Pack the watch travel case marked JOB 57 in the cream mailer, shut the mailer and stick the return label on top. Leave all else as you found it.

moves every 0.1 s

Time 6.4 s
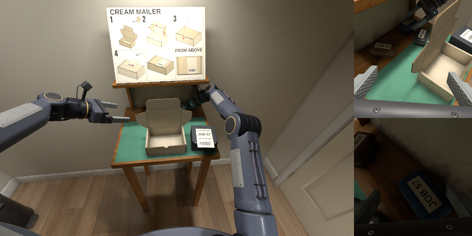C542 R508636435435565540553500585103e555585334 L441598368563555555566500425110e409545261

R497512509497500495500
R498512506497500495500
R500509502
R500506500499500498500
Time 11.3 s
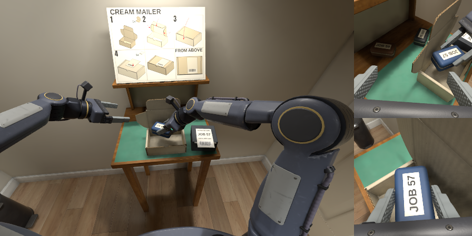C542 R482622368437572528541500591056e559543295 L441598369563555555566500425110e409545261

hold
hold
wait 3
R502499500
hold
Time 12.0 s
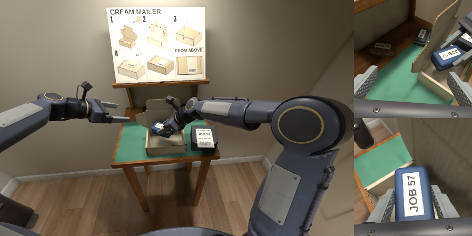C542 R482622368437572528541500591056e559543295 L441598369563555555566500425110e409545261

R501499499
hold
hold
R501503499
R501510499
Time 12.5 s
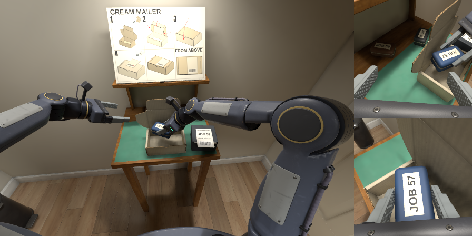C542 R482623368437572528540500591056e559543295 L441598369563555555566500425110e409545261

R501519499500499500500
R500526500
R500529499
R500529499500499501500
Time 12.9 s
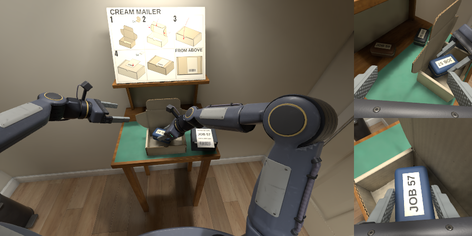C542 R482634368437572527540500592056e559546301 L441598369563555555566500425110e409545261

R501522499
R501516499
R501509499
R500505498500500500513
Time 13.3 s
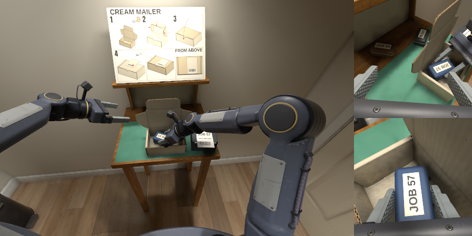C542 R482640368436572527539500592056e561550306 L441598369563555555566500425110e409545261

R501502499
hold
hold
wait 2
R500494499
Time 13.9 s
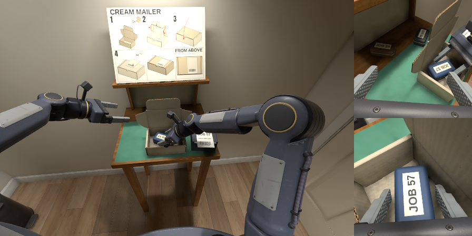C542 R482641368436572527539500592069e561550306 L441598369563555555566500425110e409545261

R501487499
R502476499
R505469498e503489483
R516467498501498500500
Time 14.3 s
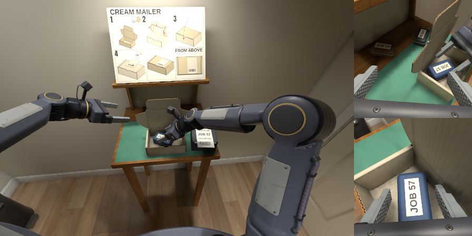C542 R483633368436572527539500592069e561547301 L441598369563555555566500424110e409545261

R528470497501496500500 L502500500500501500485
R541475496500495501500 L504502502499504502500
R548477496500494501500 L505505503498508503466
R553478499500493501500 L505507504497510504500
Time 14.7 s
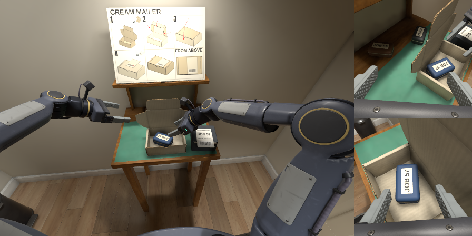C542 R498622367434571523533500594069e570544292 L442599370565557551561501421109e408546264

R552478502500493501500 L506508505497511505460
R548478508500492502500 L507508506497512505463
R543477515501491502472 L507508506497512505460e494514525
R532478525501491501500 L506508506497512505473
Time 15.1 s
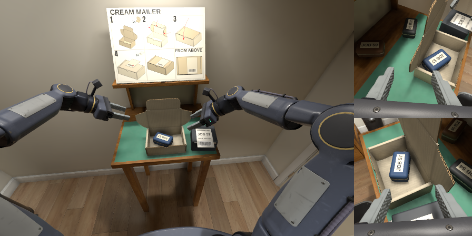C542 R517612371430570516522500597069e576544290 L445603372568563537547500412052e406550274

R521479531500492501465 L505507505498511505483
R511485528500494501500 L504505503499508503500
R506489521500496501500 L503503502499505502500
R501494509 L502500500499503501500
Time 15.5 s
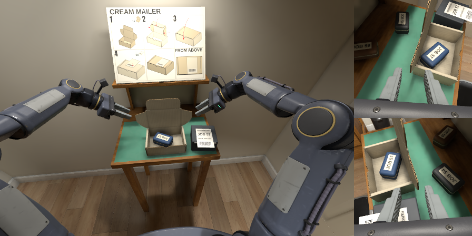C542 R523606382428569510513500599034e575550299 L446606374569568527536500407035e406554280

R500497502
hold
hold
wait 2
R499500499
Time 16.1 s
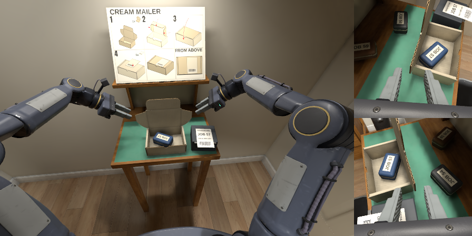C542 R523605383428569510513500599034e575550300 L446606374569568525535500406035e406555281

hold
hold
hold
R494504499 L505505501
R488510500500500501489 L511511503500500500489
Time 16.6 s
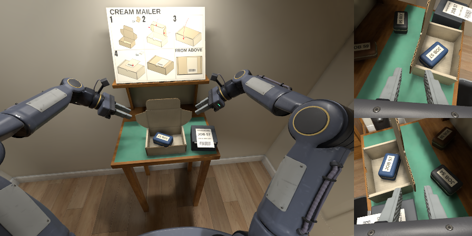C542 R522606383428569510513500599034e575550301 L447606374569568525535500406035e406555282

R481518502 L519518506
R477522503500500500475 L523522507501500501475
R478521501 L522521505
R483516499501501500467 L516516502501499500469
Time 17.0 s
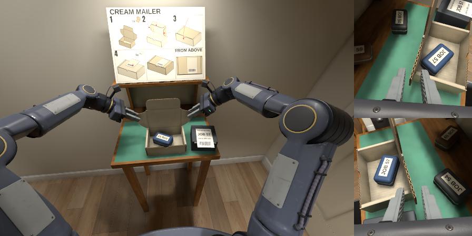C542 R514614384428568509513500599019e573552304 L455615377568568526535500406016e407557286

R491509497501502500500 L510508498500498500500
R495504494500504500500 L507505495500496500500
R495504493499507500500 L507505494499494500500
R495504492499510500500 L508505493499491500500
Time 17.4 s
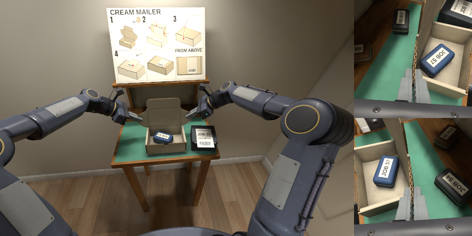C542 R512616383428568515519499598002e573551303 L457616377567568530541501409002e408555284

R494504492499514500500 L508505493499487500500
R494504493499517500500 L508505494499483500500
R493504493499518500500 L508505494499481500500
R493504493498519500500 L508504495498481500500
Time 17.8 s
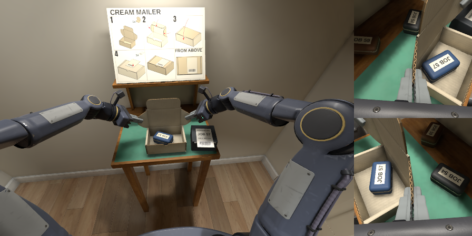C542 R512616381433567532542499591002e573545294 L458616375558567546561502421002e410549276

R493503493498519500500 L508504495498481500500
R493503493498519500500 L508504495498481500500
R493503494499519500500 L508505495498481500500
R493504494498519500500 L508505496498481500500
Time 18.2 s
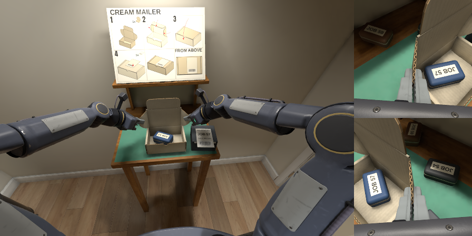C542 R510616380445567550567499574002e569541286 L459616374543567561581501442002e417543270

R493504494498518500500 L508505497498481500500
R494504495498517500515 L507505497498482500515
R494504495498513500500 L506505497498486500500
R495504496498508500524 L505505498498491500524
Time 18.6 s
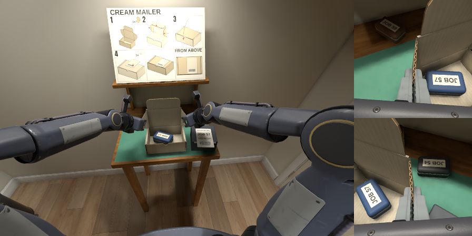C542 R509616379459567562583499555002e561537281 L461616373526567570593501464002e428538267

R497503497498499500500 L503504499498501500500
R501499500499491500519 L500500500499509500523
R506496500500484500500 L494497499500515500500e474508504
R508494499500481500506 L492494498500519500506
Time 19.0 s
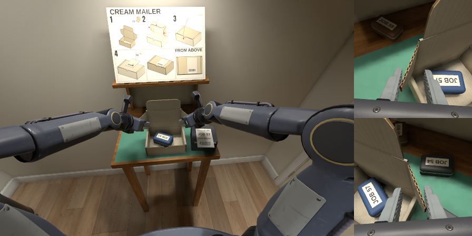C542 R509617378454568557578500563034e565539282 L461617373532568566590500457034e424540267

R513489498500480500500 L488489495500520500500
R517484495500479500505 L484484492500521500505
R522479493500479501500 L480480489500521500500
R525480494500479501505 L478480490500521500505
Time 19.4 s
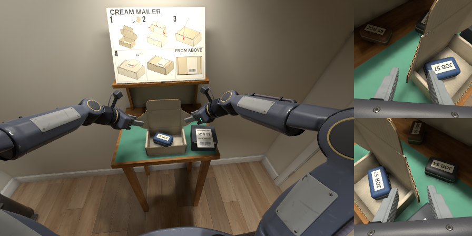C542 R516611377440568542557500582045e573541283 L455611370549568554574500433045e416543266

R522492505500480500500 L478491500500521500500
R517506517500480500500 L479505513500521500500
R511516525500480500500 L483516522500519500500
R507518526500482500500 L487518524500517500500
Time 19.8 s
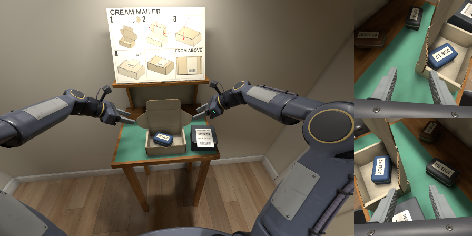C542 R523612382430568523531500595050e575547295 L447612374562568538552500415050e410549276

R497512518500487500500 L500512519500513500500
R485506509500493500500 L513506512500508500500
R479501498501492500500 L521501501500508500500
R480499489501490500500 L522499493500510500500
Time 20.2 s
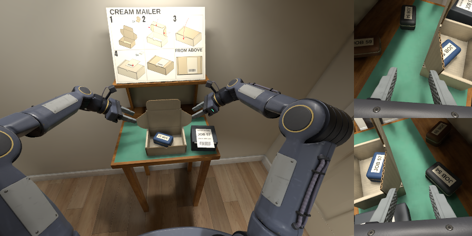C542 R519615387428568512516500599050e573553305 L450615379568568528538500407050e409556286

R481499487500487500500 L521499492500513500500
R480499488500485500495 L523499493501515500496
R478500492500486500500 L524500497500514500500
R477500494500488500486 L524500498500513500486
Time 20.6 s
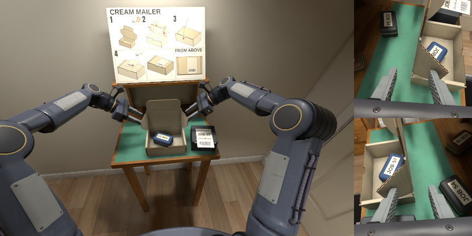C542 R511615383427568498497500600045e570556310 L458615377572568514519500402050e411558292

R477500493500492500500 L523500498500508500500
R479500492500496500479 L521500496500504500466
R482498492 L519499495
R485498494500500500478 L515499497500500500460
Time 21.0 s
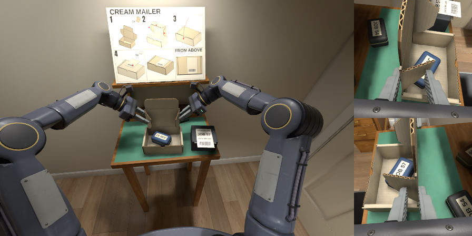C542 R503615380427568492489500599016e567556311 L467615376572568508511500401030e414559295

R490499498 L511499501500500500471
R493500502 L506499504
R494500504 L505499505
R494499503 L505499504
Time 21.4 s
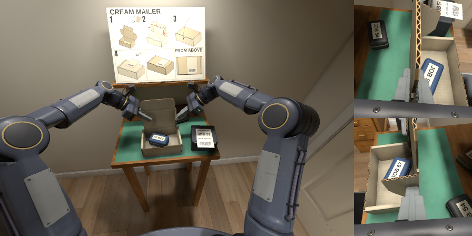C542 R501615381428569492489500599000e566557312 L468615378572569508511500401008e415560296

R495499501
R495499500
hold
R497499499500500501517 L504499498500501499510
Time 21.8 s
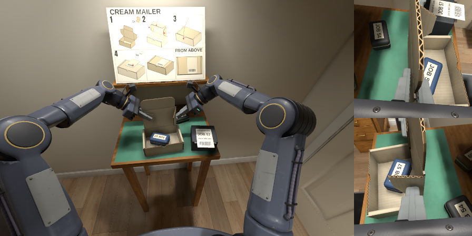C542 R500615382428569492489500599000e565557313 L469615378572569509512500401008e415560297

L504499498500501499509
hold
hold
hold
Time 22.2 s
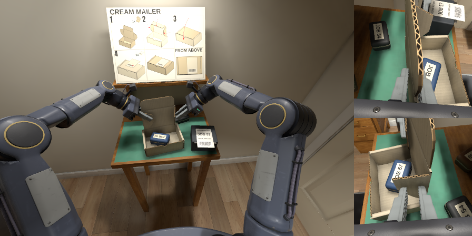C542 R500615382427568492489500599017e565557313 L469615378572569509512500401019e415560297

R499500499
L501500499500500500497
hold
R500499498500500500522 L500500498501500500524
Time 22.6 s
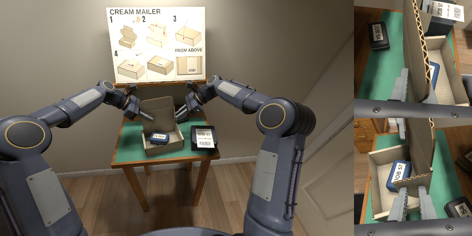C542 R499615382427568492489500599017e565557313 L470615378572569509512500401015e415560297

R500499496 L500500496
R500500493500500500540 L501500494500500500540
R501500491500500500540 L501500491499500500540
R501499490500500500535 L501499490500500500537
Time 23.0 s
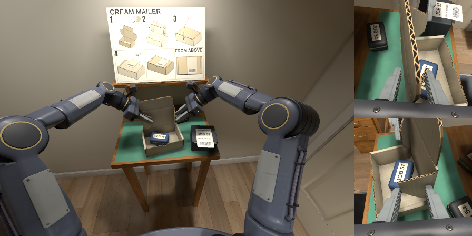C542 R500615380427568492489500599045e566556312 L470615376572568509512500401044e415559295

R501499490 L501499489
R501499490 L501499489
R505500492 L497499492
R511499495 L491499494
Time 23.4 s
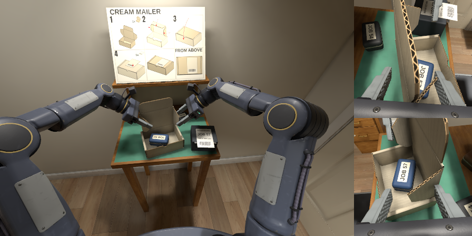C542 R500615376427568492489500599066e567554309 L470615373573568509512501401066e414557292

R522499500 L479499496
R531500503e515505500 L468500496
R532500504e514505500 L467500498
R525499503 L476499498
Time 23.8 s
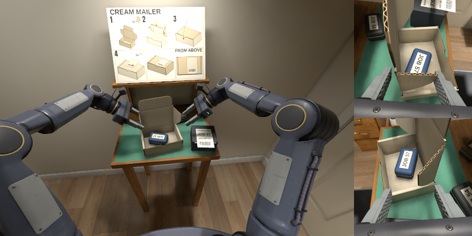C542 R511615377427568492489500599066e572555308 L459615371572568509512501401066e411557290

R514499501 L487499498
hold
hold
hold
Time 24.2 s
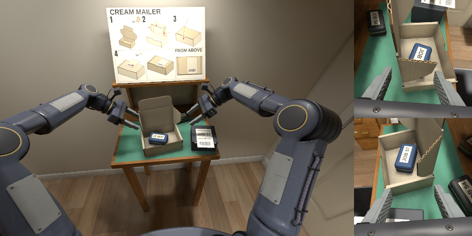C542 R515615378427568492489500599066e573555308 L456615371572568509512500401066e410557289

R499499503500501500491 L499499500500499500493
R498500509500503500485 L498499501500497500488
R497500516500505500500 L497500502500495500500
R495500520500506500484 L496500502500494500488
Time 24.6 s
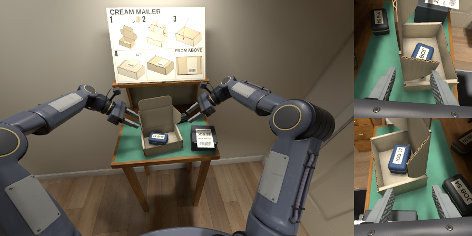C542 R514615383427568495494500600052e572557310 L455615372572568512516500401051e410557289

R494499521501506501500 L495500503500493500500
R493499521501506501500 L496499503500492500500
R489499516501504500500 L497499503500492500500
R485499509500503500500 L498499503500494500497
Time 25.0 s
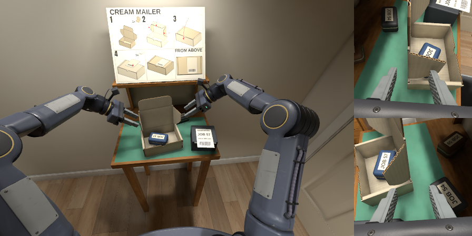C542 R510615390427568500500500600050e569560314 L453615374570568520527500404048e409555286

R483499502 L501500502500496500500
R486499496 L506499501500497500493
R488500493 L511498499
R489499492 L515499498500500500485
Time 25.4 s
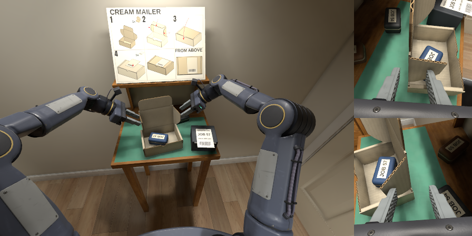C542 R504615389426568501501500600050e567559314 L456615374570568522530500405034e410554286

R489499494 L516499498e501502502
R491499496 L515499500500500500482
R493499498 L511499501
R495499499 L508500502500500500486
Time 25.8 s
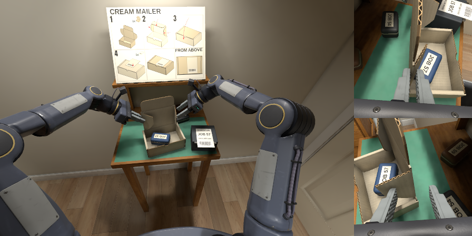C542 R501615388426568501501500600050e565558314 L461615375570568522530500405005e411554286

L504500504
L502500505
L501500504
L501500502
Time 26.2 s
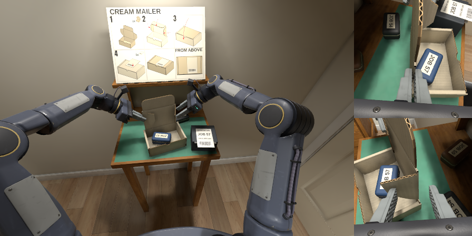C542 R500615388426568501501500600050e565558314 L462615377570568522530499405003e412555288

L500500501
hold
hold
hold
R499499497500499500496
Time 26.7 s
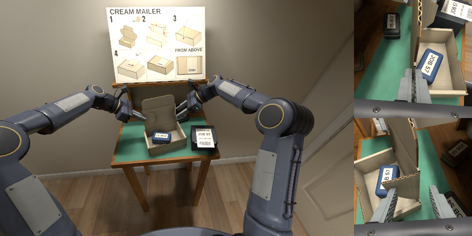C542 R500615388426568501501500600050e565558314 L462615377570568521530499405003e412555289

R497499495500498499492 L501500500501501500500
R496499493500497499500 L502500500501502500500
R495500492500497499487 L503500500500502500500
R498500491500496500500 L504500500500503500500
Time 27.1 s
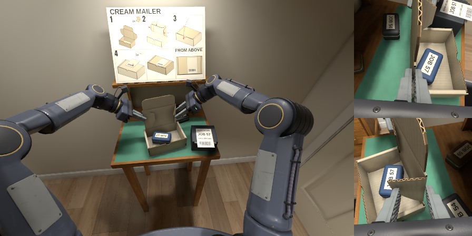C542 R499615386428569498497500600038e565558314 L462615377570568520528500404003e412556289

R500499490500496500493 L505500500500505500500
R501499489500496500500 L507500501501505500500
R501499489500496501494 L508500501501505500500
R502499489500496501500 L508500501500506500500
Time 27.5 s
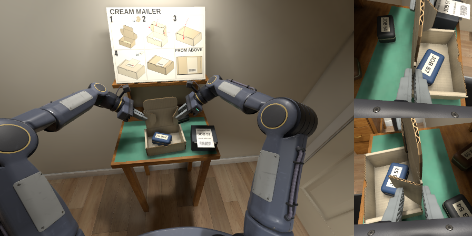C542 R500615382427569494492499600028e566557313 L463615378572568515519501402004e412558292

R501499490499497500482 L508500502500505500500
R501499491 L507500502500505500500
R500499493500498500492 L507500501500504500500
R498499497500498501494
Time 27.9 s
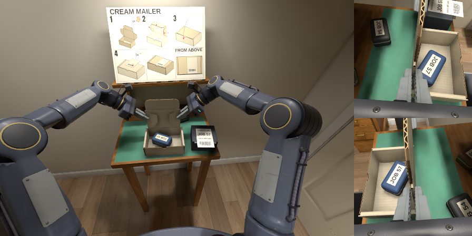C542 R501615380428569493489500599005e566556311 L465615378572568508511500401004e413560296

R496499501 L505500501500500500500
R494499503
R494499502
hold
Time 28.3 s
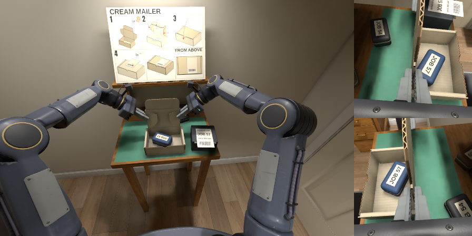C542 R501615382428569492489500599005e566558313 L465615378572569508511500401004e413561297

R495499499500500501490
hold
hold
R496499498500500500513 L504500499500500500513
R498499498500500500531 L503500499501500500531
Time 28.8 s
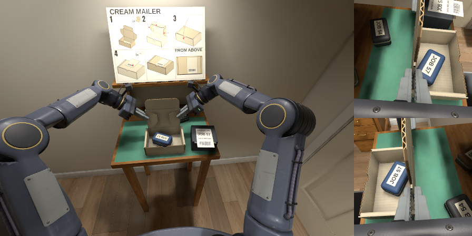C542 R501615382428569491488501599004e565558314 L465615378572569508511500401004e413561297

R499499497 L502500498
R502500495501502500540 L500499496500500500540
R503499493501502500528 L500499493500500500540
R502499490500502500526 L500499491500501500540
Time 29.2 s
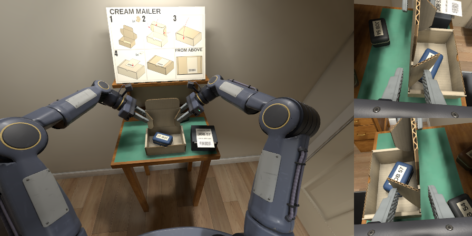C542 R501615380428569492489500599053e566556312 L465615377572569508510501401038e413560296

R501499489 L500499490500501500528
R501500489500502501500 L500499490500501500500
R501500491 L501499491500501500500
R501499493 L500500493
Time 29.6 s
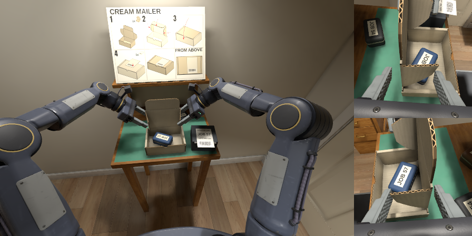C542 R501615376427568494491500600066e568554308 L465615374572569507509501400066e413558293

R505499495500501500500 L497500495
R510499498 L492499497
R521499501 L484499498
R528500503 L478499499
